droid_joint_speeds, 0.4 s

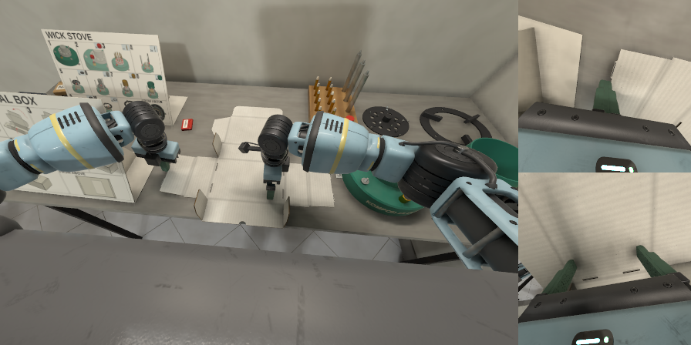R joints 97 12 -90 86 71 -85 -15, 483 -8 15, 0 0 -100, 100 -1 0, 109. L joints 91 54 -80 100 65 -90 46, 496 347 26, 1 19 -98, 0 -98 -19, 0. Torso joints 403. Base. Head 5 58. Camera 182 6 534, 53 4 -85, 8 -100 0

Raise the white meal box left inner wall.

[0.00, 0.00, 0.00, 0.00, 0.00, 0.00, 0.00, 0.00, 0.06, 0.06, 0.16, 0.08, 0.26, -0.03, -0.05, 1.00, 0.000, 0.000, 0.000, 0.000, 0.00, 0.00]
